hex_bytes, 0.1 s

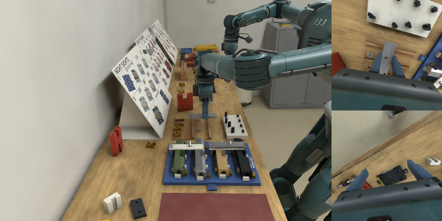R 295 388 1365, 0 100 0, -35 0 -93, 110. L 122 458 980, 0 100 0, -7 0 -100, 27. Base. Camera 510, -2 41 91, 100 6 0

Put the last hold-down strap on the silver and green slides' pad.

8008008008008008000007B29117BF800800800FFF800800800
